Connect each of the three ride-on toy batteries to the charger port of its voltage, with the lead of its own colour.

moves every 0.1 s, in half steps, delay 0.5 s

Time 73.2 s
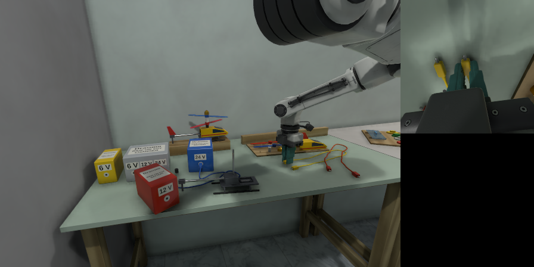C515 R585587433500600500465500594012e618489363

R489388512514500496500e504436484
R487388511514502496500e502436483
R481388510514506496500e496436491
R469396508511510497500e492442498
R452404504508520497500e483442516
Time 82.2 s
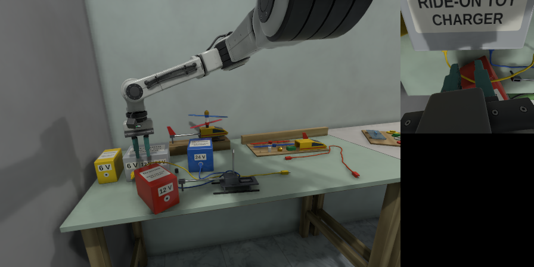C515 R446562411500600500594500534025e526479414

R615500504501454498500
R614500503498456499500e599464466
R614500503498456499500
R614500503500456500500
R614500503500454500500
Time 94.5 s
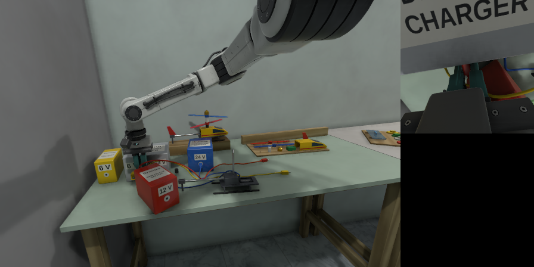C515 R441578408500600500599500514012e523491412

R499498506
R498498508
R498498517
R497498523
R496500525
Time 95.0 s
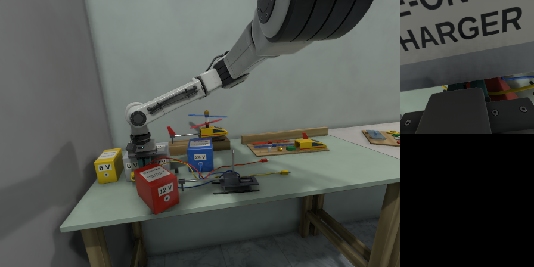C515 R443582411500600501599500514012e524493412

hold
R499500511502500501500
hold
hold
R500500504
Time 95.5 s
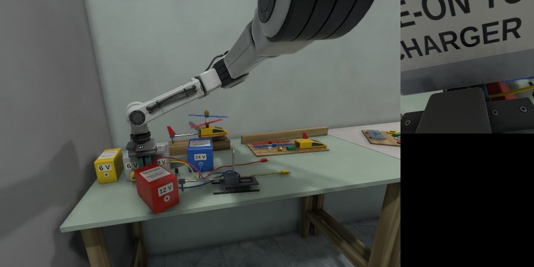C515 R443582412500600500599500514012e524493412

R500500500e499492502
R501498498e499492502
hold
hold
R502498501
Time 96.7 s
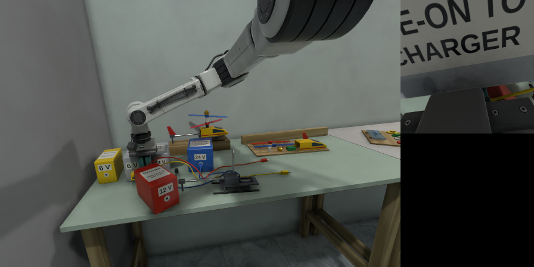C515 R443582413500600500599500514012e524492412

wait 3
R499502497
hold
hold
R500498500
hold
R500496500
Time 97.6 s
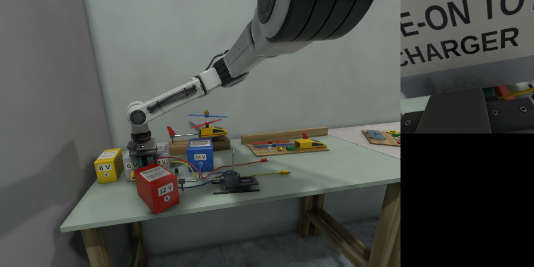C515 R443582413500600500599500514025e524492412

R501486498
R500470496
R501442494
R505420496500502500500e513452509
R520408504500506500500e530436511
R540412510500514500500
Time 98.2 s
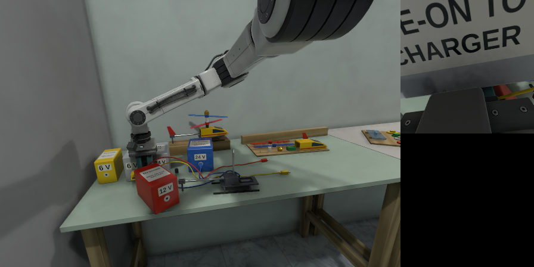C515 R443581413500600500599500514025e524492412

R571442519500524500500
R597476526498530499500
R609498528498534499500e600490494
R609500528501536498500
R611500529501536498500
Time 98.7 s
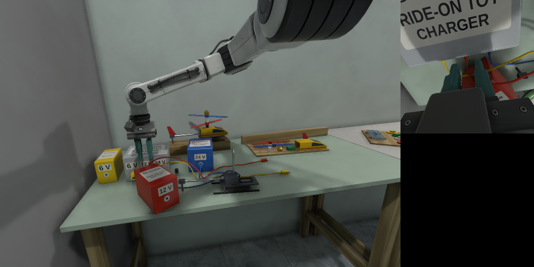C515 R446563412499600500599501510025e528482414

R610500531500536500500
R610500531500536500500e597492470
R609500528498536499500e593488465
R609500528498536499500e589490461
R609500528500536500500e583490458
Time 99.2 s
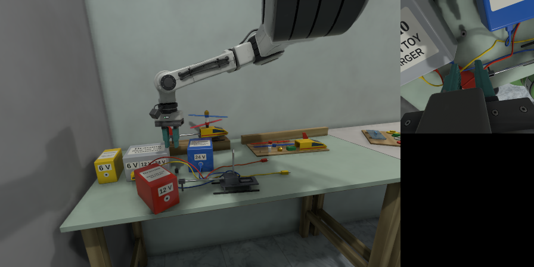C515 R472558419500600501598500481025e552477414

R608500530500536500500
R609504528500536500500
R608510530500536500500
R607520529501536498500e556502455
R605530528501536498500e547508457
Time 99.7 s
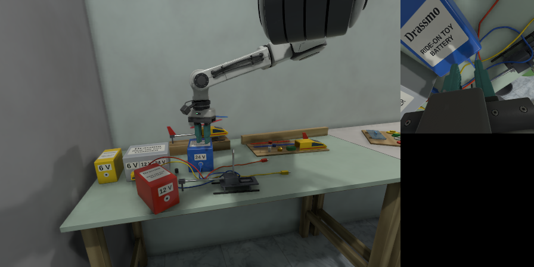C515 R501558427500600500586500450025e578475405

R603536527500536500500e542516459
R601544526500536500500e540522458
R599546527500536500500
R591542525500532500500
R579536521501528498500
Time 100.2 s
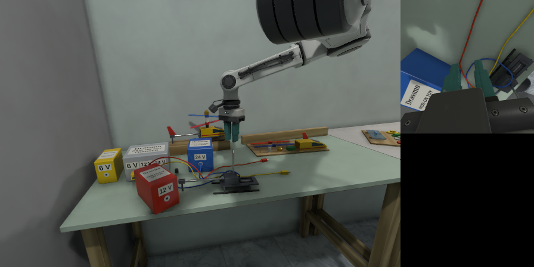C515 R530561435500600500565500424025e598475392

R556528514501520498500
R536518510500514500500
R516508504
hold
hold
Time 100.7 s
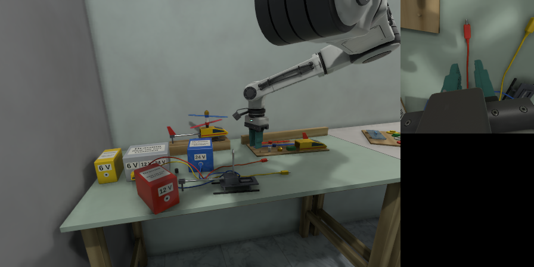C515 R556572442500600500538500407025e607481381

R500510500e499498502
R501524498500502500500
R501536498500504500500
R501542498500504500500
R503540499
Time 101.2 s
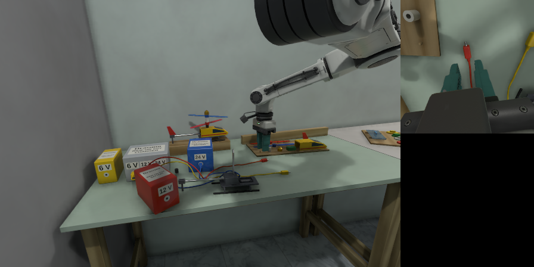C515 R563576443500600500530500404025e609484379

R501532498
R500526500
R500522500
R500512500
hold
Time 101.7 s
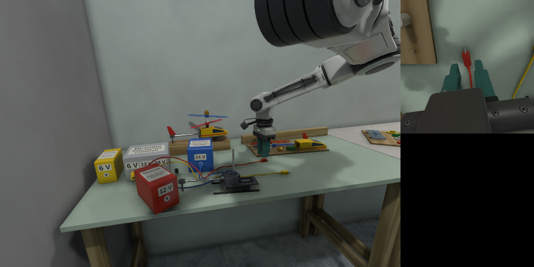C515 R563584443500600500527500404025e608488379

hold
hold
R500500500500500500475
hold
hold
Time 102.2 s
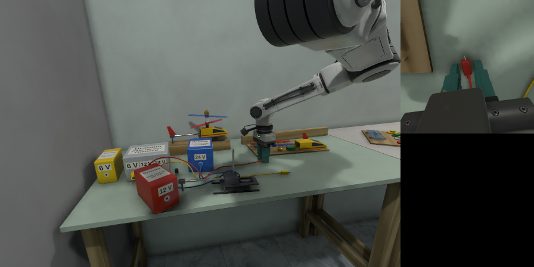C515 R563589443500600500527500404025e607493379

hold
hold
hold
hold
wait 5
R500486500e502484501
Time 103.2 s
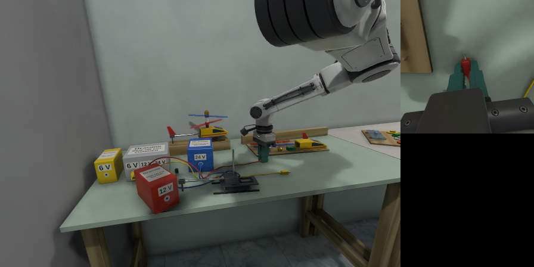C515 R563590443500600500527500404012e607493379

R494470499
R477446497503496499500
R458428494503492499500
R445414493504488500500e501446512
R438408492504486500500
R436406493504486500500
R434406492503486499500
R433408490503484499500
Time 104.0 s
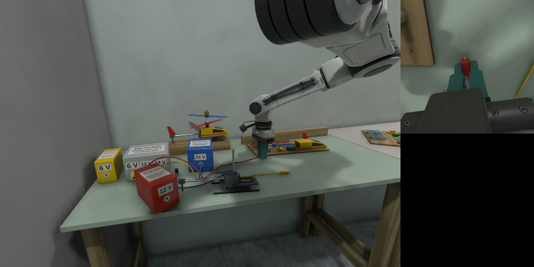C515 R561584443500600501529501404012e607489379

R431408489504484500500e477438522
R426414481504482500500
R421422474503478499500
R417432465502472501500
R412442456502470501500e465464527
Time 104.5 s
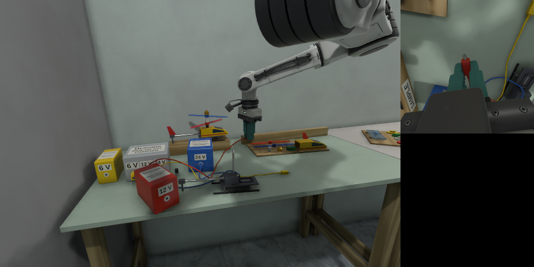C515 R545559441500600505540504408012e606475383

R410454448500466500500e458470532
R407468440500464500500e452480536
R410482435500462500500e447488536
R410490430498460499500e441494539
R411498428496460500500e436500541
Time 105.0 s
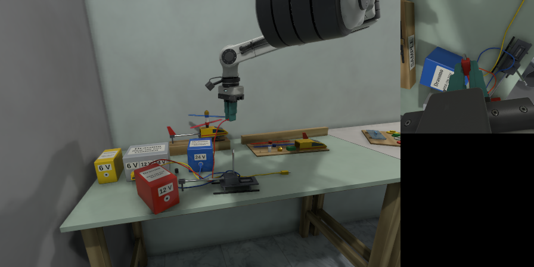C515 R525538435499600509557508418012e599462389

R412504427497460501500e428506541
R411504424498460499500e417506542
R411504424498460499500e407504539
R413504425498460499500e403504535
R415506426498458499500e398508530
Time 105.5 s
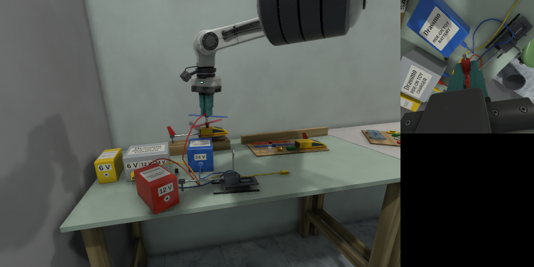C515 R500530419497600508581507442012e586456399

R417510422498456499500e394512525
R422516420498456499500e395516519
R434530415499454497500e398522514
R447544411497452496500e399536508
R467558413497452496500e417544504
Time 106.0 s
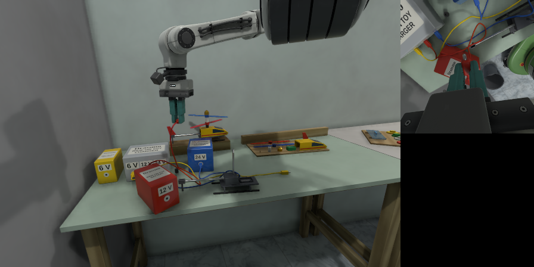C515 R477531399496600505597505475012e563457410

R485572417498454499500e432548500
R506582424498456499500
R521582430499460497500
R529582441499466497500
R529572450499472497500
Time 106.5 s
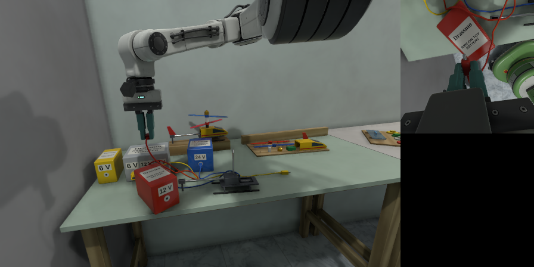C515 R458538377497600502598502517012e535463415

R523552465498482499500
R516532479500488500500e492518498
R507514490e494506499
hold
R500498500
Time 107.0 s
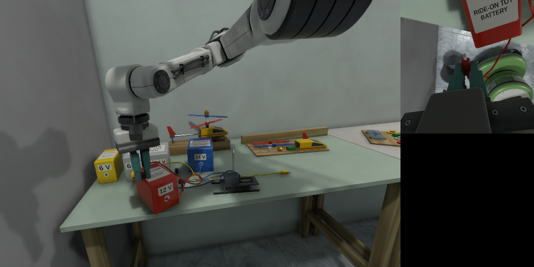C515 R459559358499600500585501553012e521478414

hold
hold
hold
R508508506
R516518513
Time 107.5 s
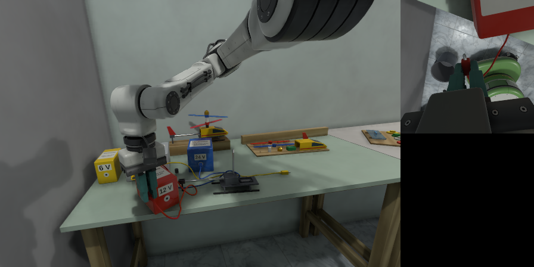C515 R463567353500600500579500561012e519484413

R528532524
R535542532
R540548535
R537544533e547514500
R526532527e533502502
R514520521e520498501
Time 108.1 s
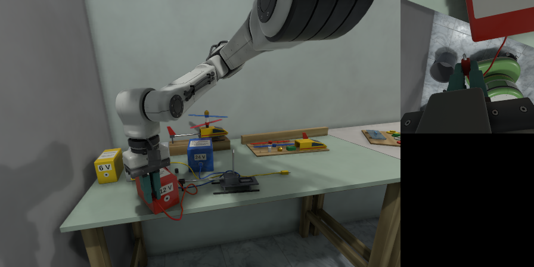C515 R465570355500600500579500561012e521485413

R505512516e512502499
R500508513
R496502512
R495500509
R496498507
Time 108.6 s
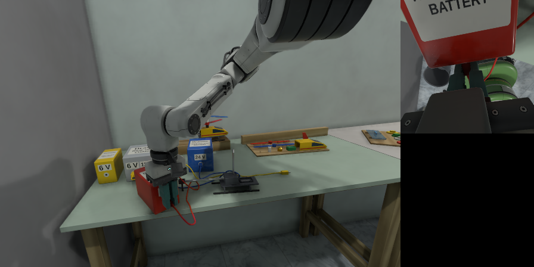C515 R474580363500600500579500561012e534489414

R497498505
R494498506
R493500510
R494498508
hold
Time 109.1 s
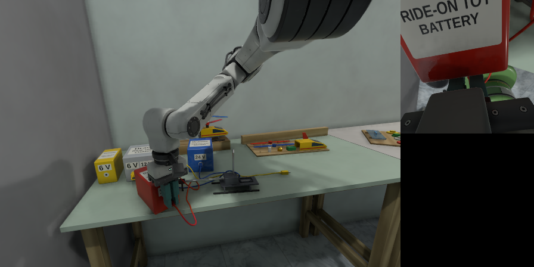C515 R473582366500600500579500561012e536489414

hold
hold
R500500500
R500500500500500500510
R500500500500500500509
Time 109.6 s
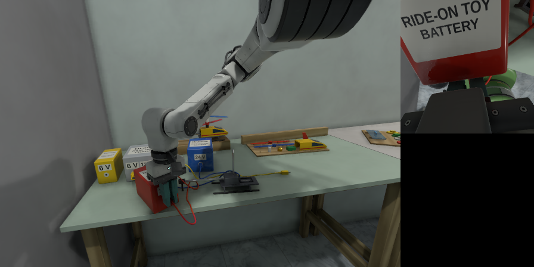C515 R472582367500600500579500561012e535488414

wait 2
R501502498
R500518500495500497500
R500532500492500494500
R500530500494500494500
R500518500
hold
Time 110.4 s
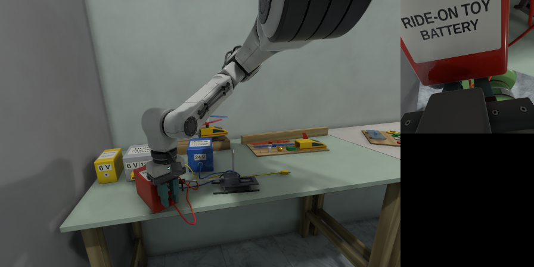C515 R472582367500600500579500561022e535488414

hold
hold
R501502498498500499479
hold
hold
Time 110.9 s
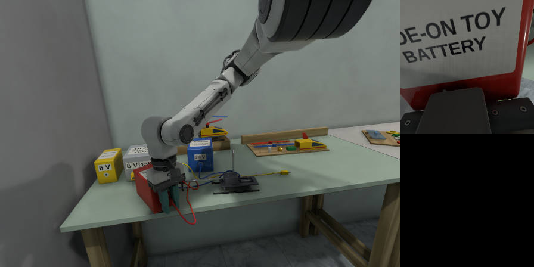C515 R472588368503600496579500561021e534491413

R500502500
hold
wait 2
R501502498496500498500
R501502498494500494500
R504512497492500494500e488496501
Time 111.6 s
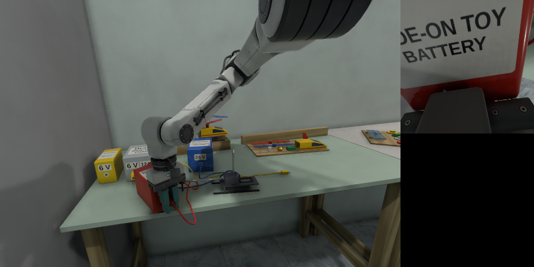C515 R472588367503600496579500561017e534491413

R505522498492500494500
R503526504496500498500
R498528508502500501500
R497528510505500503500
R498526508504500505500
R503526504502500501500
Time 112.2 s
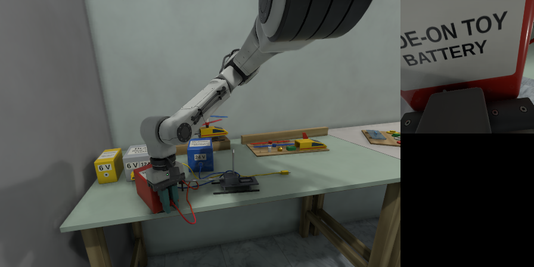C515 R472587367505600494579500561016e533490413

hold
hold
hold
hold
R504524500
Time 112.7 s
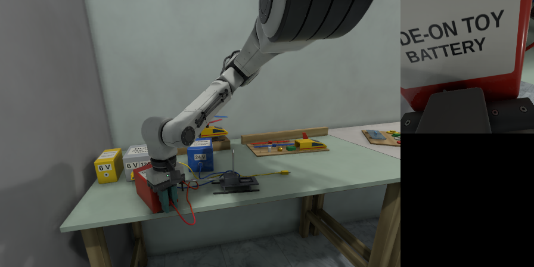C515 R471588369500600500579500561016e534492413

hold
hold
hold
hold
hold
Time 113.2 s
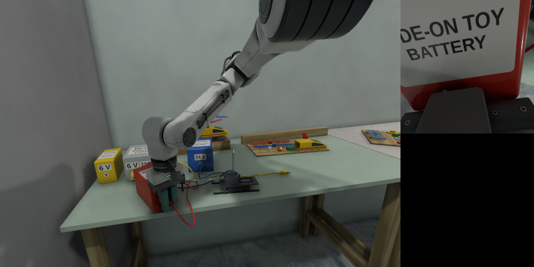C515 R471588369499600501579500562016e534492413

hold
hold
hold
hold
hold
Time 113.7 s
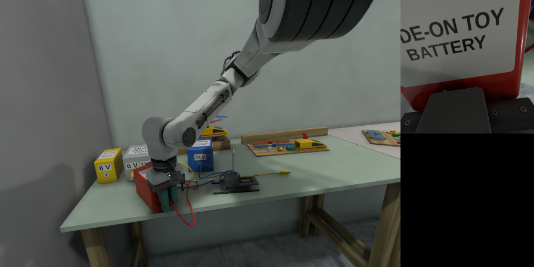C515 R471588369499600501579500562016e534492413

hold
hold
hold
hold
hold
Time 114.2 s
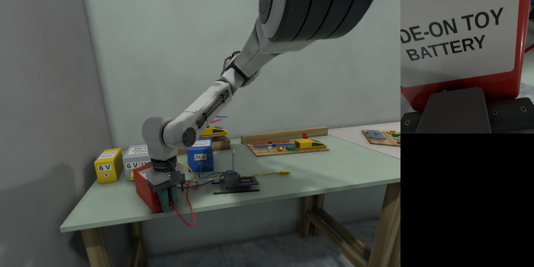C515 R471588369499600501579500562016e534492413

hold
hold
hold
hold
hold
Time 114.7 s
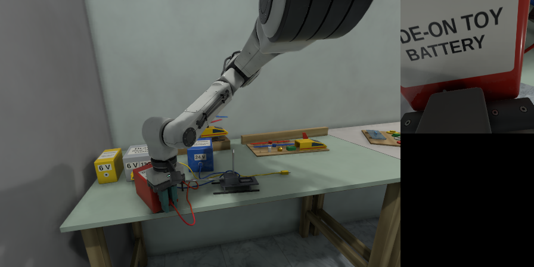C515 R471588369499600501579500562016e534492413

R504514497496500498500
R502504496
R503500495492500494500
R503502495487500491500
R505512496487500491500e484490501
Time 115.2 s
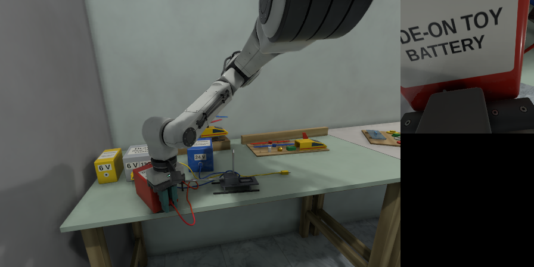C515 R471588369499600501579500562016e534492413

R504522497490500493500e488504498
R504526502495500497500e497514496
R499526506498500499500
R498528508502500501500
R499528506502500501500
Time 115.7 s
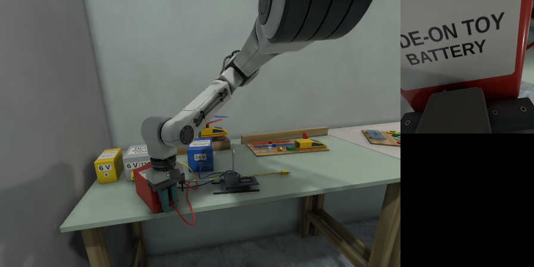C515 R471588369502600497579500561016e534491413

R500528504500500500500
hold
hold
R502514501498502499500
R502502496498502499500
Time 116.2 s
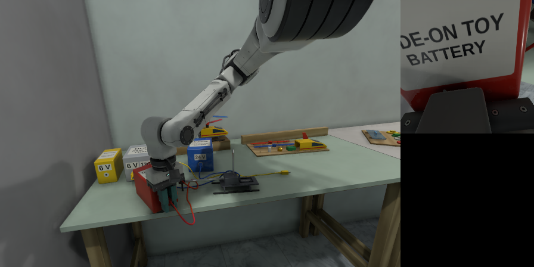C515 R471588369501600499579500561016e533491413

R502500496
R502500496500500500500
hold
hold
hold
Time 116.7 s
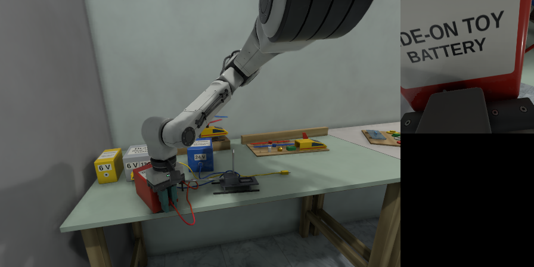C515 R471588369500600500579500562016e534492413

R500500500500500500510
R500500500500500500509
hold
hold
hold
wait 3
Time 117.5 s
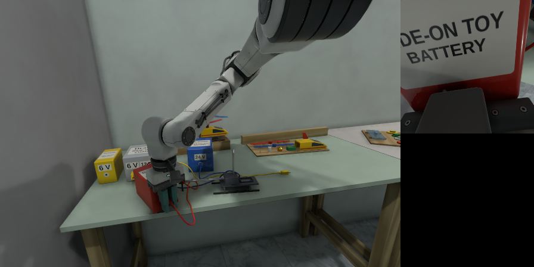C515 R471588369500600500579500561016e534492413

R500488500
R501470498500502500500
R502444496500504500500e505460507
R504420497500506500500e504436509
R504402500500508500500
R506398506500514500500
R513414532500530500500
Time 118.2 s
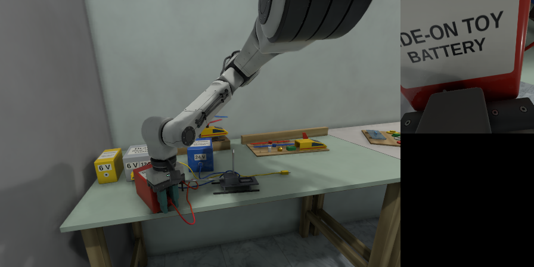C515 R471587369500600500579500561025e534491413

R522438561500548500500e562442494
R530468581500558500500
R535490588500562500500
R552502586500562500500
R569502579500562500500e594496475
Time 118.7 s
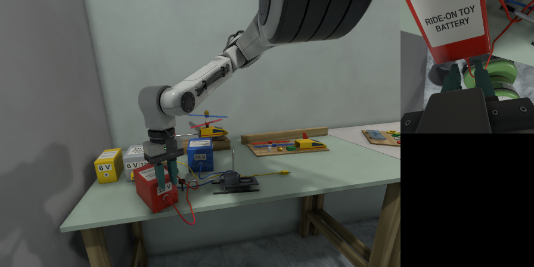C515 R472566369500600500583500556025e537475415

R584500569500560500500e596490467
R591500564501558498500e599488462
R595500557500556500500e598488455
R597500551500554500500
R601500544501554498500
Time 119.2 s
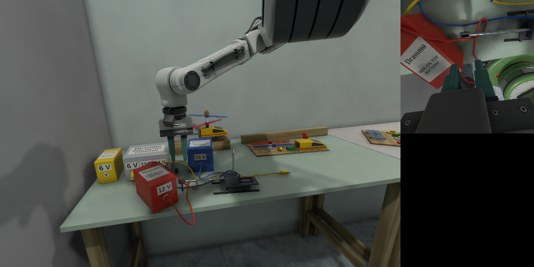C515 R481558389500600500600500508025e558468412

R605502537501554498500
R608500527500554500500e584490431
R609502517500554500500e579486427
R610504510500554500500e575490422
R609508508501552498500e565500424
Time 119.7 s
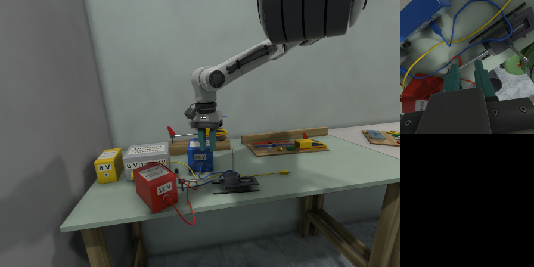C515 R505558405500600500590500456025e584465401

R608520505501552498500e557506426
R605532506500554500500e552514428
R601542506500554500500
R595552505500552500500
R584554504500546500500
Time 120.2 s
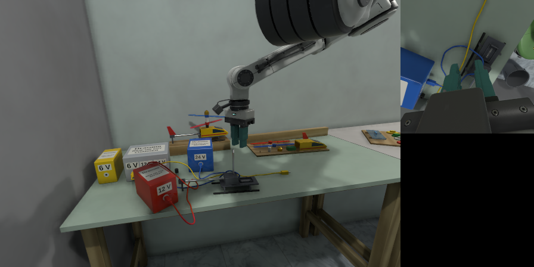C515 R534558412500600500557500418025e606463382

R571548503501538498500
R548534503501526498500e514550465
R530520502501516498500e511544470
R513510500500508500500e507522483
Re502506496
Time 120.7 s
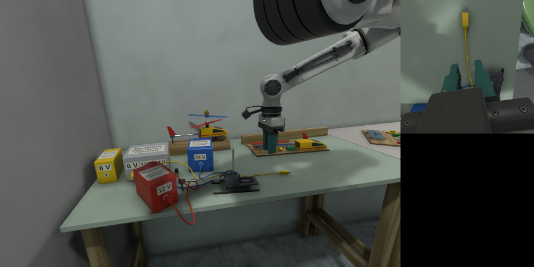C515 R561568413500600500511500401025e619468364

R500498500
hold
R500502500
R498510499500496500500
R498522499500492500500
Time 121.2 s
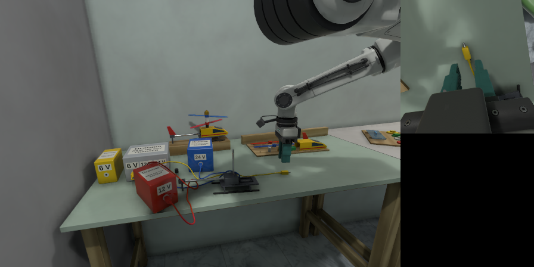C515 R573576414500600500489500401025e623479355

R500536500500488500500e498538495
R500542500500488500500e498558487
R501540498500492500500e497550489
R500534500
R500526500501498498500e496530495
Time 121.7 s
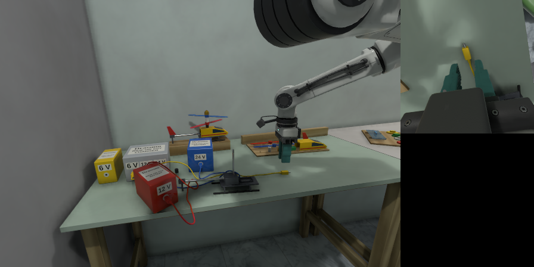C515 R573577414500600500490500401025e623479355

R500522500e497528492
R500512500e499518493
R500504500
hold
hold
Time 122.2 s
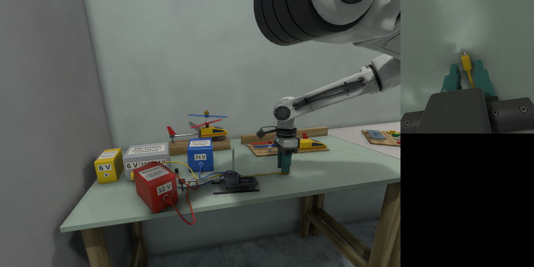C515 R573586414500600500497500400025e622490354

R500500500500500500475
hold
hold
hold
hold
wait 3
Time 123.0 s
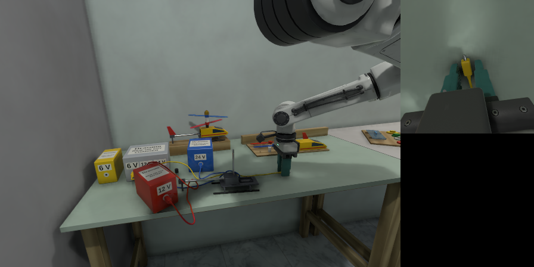C515 R573590414501600500498500400025e621494353

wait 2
R498486499
R495470502502498501500
R486448506504496500500
R477428510505492498500
R465412515508488497500e502448517
